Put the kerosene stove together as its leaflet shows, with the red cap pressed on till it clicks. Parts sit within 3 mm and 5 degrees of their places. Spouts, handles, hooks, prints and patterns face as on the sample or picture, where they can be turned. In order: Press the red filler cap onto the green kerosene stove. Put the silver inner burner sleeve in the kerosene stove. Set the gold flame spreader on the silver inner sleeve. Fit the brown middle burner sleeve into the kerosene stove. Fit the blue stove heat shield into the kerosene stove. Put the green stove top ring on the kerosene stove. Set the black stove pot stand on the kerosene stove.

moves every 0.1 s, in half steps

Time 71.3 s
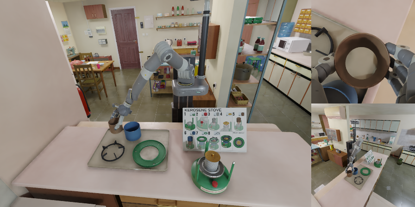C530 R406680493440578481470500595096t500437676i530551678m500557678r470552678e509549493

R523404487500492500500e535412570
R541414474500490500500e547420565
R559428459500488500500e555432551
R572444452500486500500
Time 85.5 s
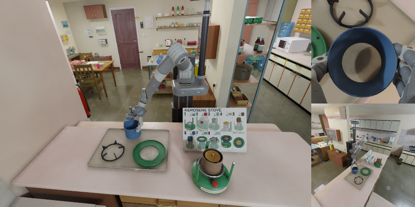C530 R441685485454581464438499578122t500425675i530566678m500571678r470566678e527553480

R537438472500492500500
R557440455500492500500
R569448447500490500500
R575456443500488500500e564444544
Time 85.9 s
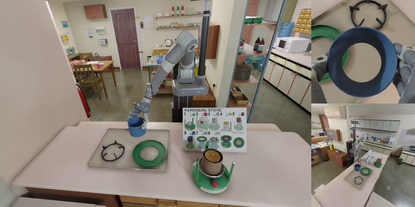C530 R455672474456581461432499574122t500425675i530566678m500571678r470566678e541539488

R576462440499488498500
R576466440499486498500
R578468439500486500500
R578470439500486500500
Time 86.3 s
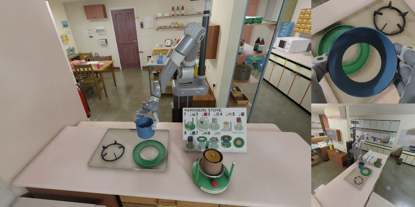C530 R472665461461581456425500567122t500425675i530566678m500571678r470566678e554529498

R578470439500484500500
R578468439499484498500
R578468439499484498500
R578468439500484500500e515474547
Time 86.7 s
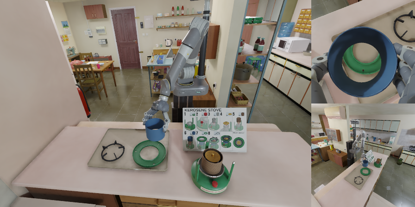C530 R490658447466581452418500557122t500425675i530566678m500571678r470566678e563523508

R578468439500484500500e510478545
R579470441499484498500e505482541
R578470439499484498500e498484536
R578468439500482500500e488484532
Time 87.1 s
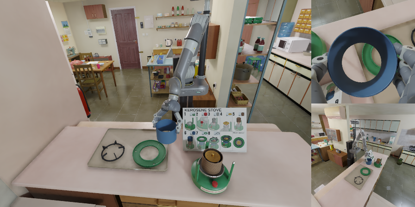C530 R508651433473581448412500547122t500425675i530566678m500571678r470566678e564518517

R574468441500484500500e481486527
R574470444499486498500e473488520
R566474450499486498500e465492515
R556476456499488498500e462496510
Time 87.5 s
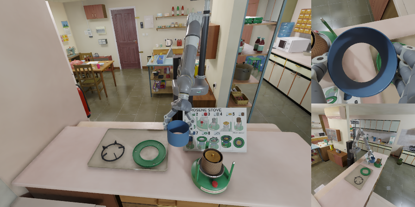C530 R523645421478581446407499537122t500425675i530566678m500571678r470566678e559516521

R556476456499488498500e466498506
R564474451500488500500e471502498
R575472443500486500500
R581472440499486498500
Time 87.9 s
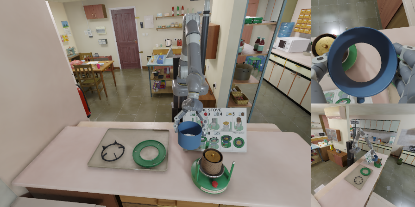C530 R538639409483581444404499528122t500425675i530566678m500571678r470566678e553516521

R581472440499486498500
R580472438499486498500
R578478439499488498500
R572490445499490498500
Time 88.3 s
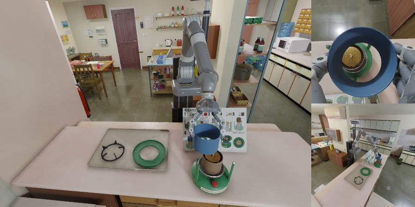C530 R556634395489581443402500519122t500425675i530566678m500571678r470566678e553518515

R561504453498492501500
R537512472
R516516488499498498500
R504508500499498498500
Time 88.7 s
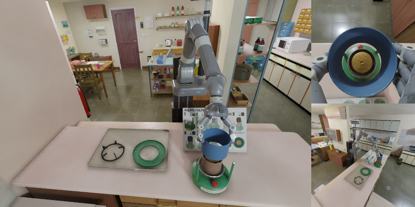C530 R563637390491581442401500516122t500425675i530566678m500571678r470566678e555522508

R498502501
hold
hold
R499508503
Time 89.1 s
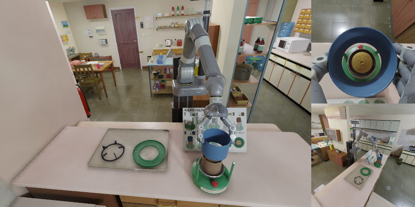C530 R563637390491581442401500516122t500425675i530566678m500571678r470566678e555522508

R499522503
R498542501
R500558500
R500568500
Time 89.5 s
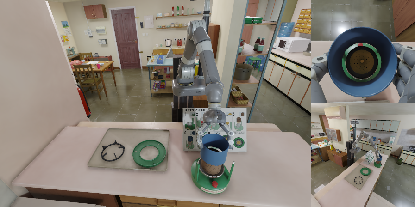C530 R563648390491581442401500516122t500425675i530566678m500571678r470566678e559525504

R501572502e566530467
R499568503e580534470
R501558502e576534475
R500542500
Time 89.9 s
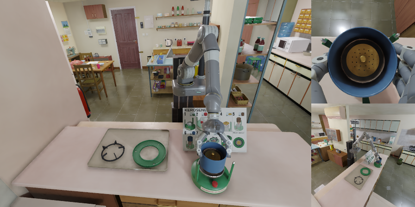C530 R563663390491581442401500516122t500425675i530566678m500571678r470566678e573532496

R497526499498500501500
R498516501
R501514502e528514496
R501512502
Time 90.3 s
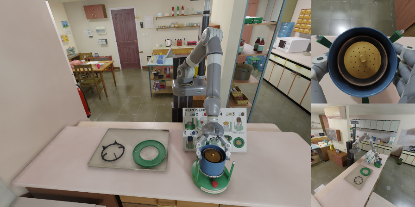C530 R563667390491581442401500515122t500425675i530566678m500571678r470566678e579536494

R500512500
hold
R498500501
hold
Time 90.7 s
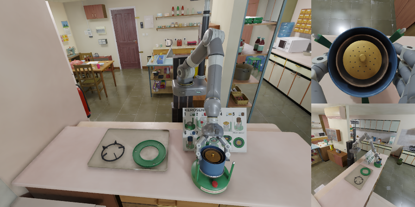C530 R563668390491581442401500516122t500425675i530566678m500571678r470566678e582537494

hold
R500502500t500513502i500492501m500495501r500492501
R500504500t500504501i500497500m500498500r500497500
Rt500499500i500501500m500501500r500501500
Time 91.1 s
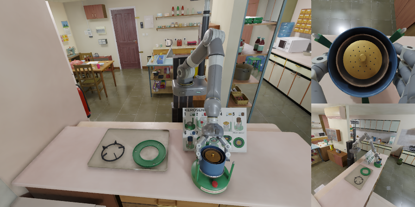C530 R563668390490581442401499515124t500424675i530566678m500572678r470567678e582538494

Rt500498500i500502500m500502500r500502500
R498502501t500497500i500503500m500503500r500503500
R498498501t500496500i500504500m500504500r500504500
R500490500t500492500i500512500m500508500r500511500
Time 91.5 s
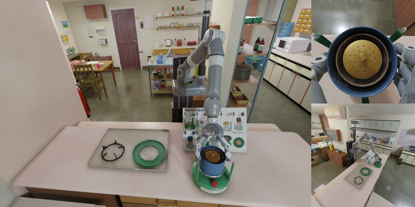C530 R563668390491581442401500516131t500420675i530570678m500575678r470571678e582537494

R500482500t500496500m500505500
R500474500
R500464500t500501501
R500448500
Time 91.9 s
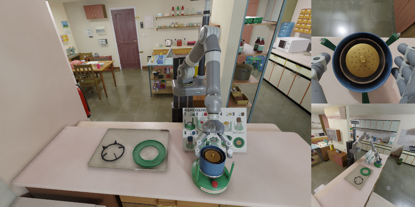C530 R563661390491581442401500516139t500417675i530579678m500580678r470579678e576533496

R498434501
R498432501
R500442500t500501500
R502462499
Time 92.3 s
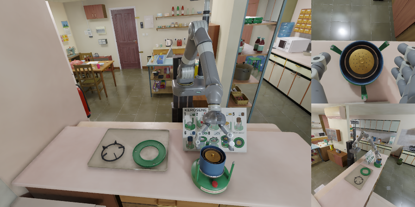C530 R563647390491581441401500516138t500418676i530579678m500580678r470579678e561526503

R502478499
R500490500
hold
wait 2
Rt500499500i500503499m500501500r500503500
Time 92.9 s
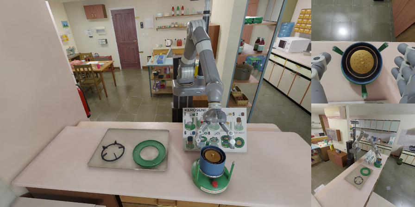C530 R563645390491581442401500516138t500419676i530579678m500580678r470579678e558524504

Rt500496500i500511497m500503500r500515497
Rt500492500i500531489m500507500r500525492
Rt500491500i500533486m500509500r500534485
Ri500532482m500507500r500526486
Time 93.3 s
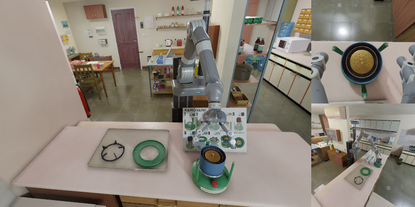C530 R563645390491581442401500516152t500411676i530606670m500587678r470604671e558524504

Rt500496500r500517489
Rr500511492
Ri500504497
hold
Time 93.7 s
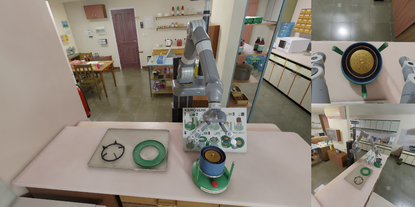C530 R563645390491581442401500516152t500407676i530624657m500590678r470624658e558524504

R495502503t500509500m500491500
R484506509502502499500t500512500m500488500
R467510519504504500500t500511500m500489500
R448514530506506499500t500509499m500489499e486494508
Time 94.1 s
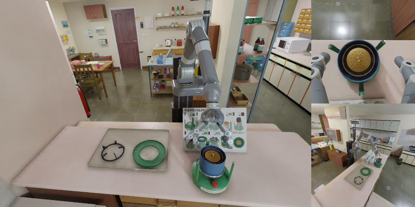C530 R559647392490582443401500517137t500418676i530625657m500579678r470625657e556524505

R432520539507508500500t500508500m500489500e480494509
R428522544509510499500t500507500m500489500e467496510
R424524544511510498500t500507500m500488500e461498509
R424524544513512499500t500507499m500488500e459498505
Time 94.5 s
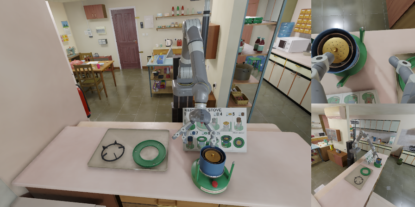C530 R543652402487585449403499524115t500426677i530625657m500565678r470625657e550523507

R424524544513512499500t500507499m500488500
R424522544513512499500t500508500m500488500
R424524544513514499500t500509500m500488499
R424524544514514496500t500509500m500488494
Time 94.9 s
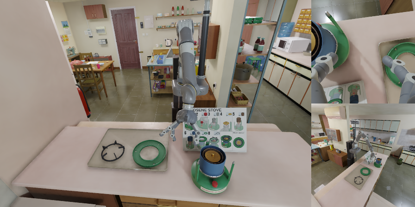C530 R526657412483590460406497533092t500435676i530625657m500550678r470625657e541523508

R425524543514514496500t500510500m500488488
R424524544514514496500t500510500m500494493e445510504
R424524544516514495500t500510500m500496493e435514507
R423522542516514495500t500509499m500498495e436516509
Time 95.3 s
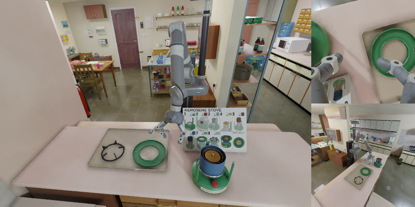C530 R509662422482594472410496543070t500446676i530625657m500539668r470625657e528525509

R424524544514514496500t500511492e436520509
R424524544514514496500t500512487e437520511
R424524544513516495500t500509494m500498499e435524512
R423522542513516495500t500503503i500497502m500493498r500497503e436526514
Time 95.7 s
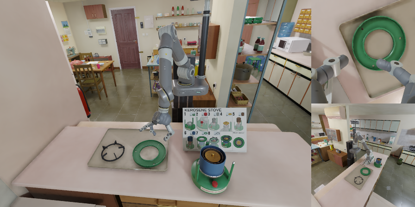C530 R492668432483597484415494552054t500459667i530625657m500537664r470625657e514530512

R423524542513514495500t500499500i500499500m500501500r500500499e434530517
R424526544513512495500t500502494m500501500r500500499e435532519
R424528544511512496500t500503496i500499501m500496499r500499501e442534515
R425532543510512494500t500499498i500502499m500502501r500502499e438540517
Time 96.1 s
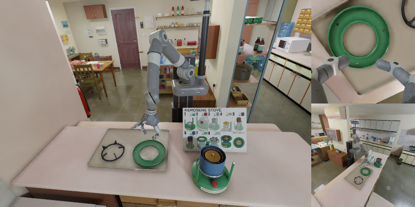C530 R475674442486599495421492560050t500462664i530623657m500535663r470624657e500537516

R431540540510512494500t500499498i500501500m500501500e441544513
R434550538509510495500i500501499m500504501
R445558532509510495500t500500497
R460562523508508498500
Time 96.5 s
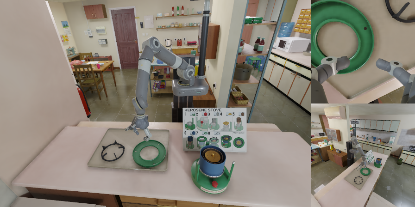C530 R460684451491600504425491566052t500461662i530623659m500536663r470625657e487548517

R476556514506506499500
R490538506i500503497
R497520502500502500500i500503497
hold
